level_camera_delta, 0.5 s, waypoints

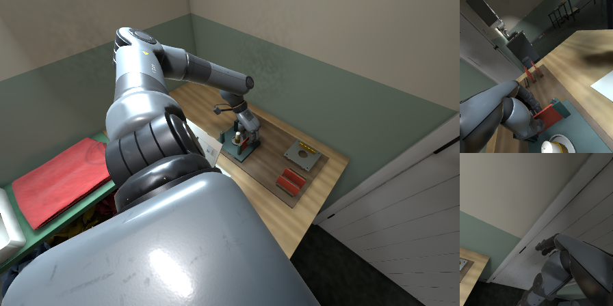R 472 137 212, 0 100 0, 86 0 51, 96, tips 17 -13 122, 29 106 123, 6 107 125, -18 107 121. L 77 608 501, 2 100 -2, -76 3 65, 10, tips 16 -33 123, 25 -58 124, 6 -59 124, -14 -43 57. Base. Head 59 55. Camera 697, 0 82 57, 100 0 0

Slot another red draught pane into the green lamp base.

R500500500 L502468498500501500504t500501500i500496500m500498500r500502509 B500500500 E500500
